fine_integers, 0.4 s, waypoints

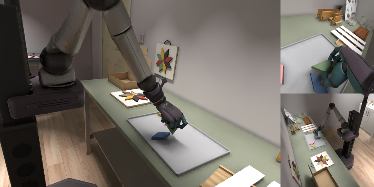R 458 -304 79, 26 9 -96, 37 -93 1, 23, tips 16 21 107, 17 72 108, 6 44 65, -10 41 58, -21 40 52. Base. Camera -48 -748 465, 54 76 -35, 83 -55 8
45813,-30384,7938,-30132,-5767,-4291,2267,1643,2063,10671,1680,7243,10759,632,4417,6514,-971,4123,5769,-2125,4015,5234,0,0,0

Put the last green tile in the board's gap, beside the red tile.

48949,-18171,8108,-30046,-6023,-4271,797,1713,3233,10339,1861,6040,10338,632,4417,6258,-1018,4249,5572,-2123,4108,5163,-81,-15,-1
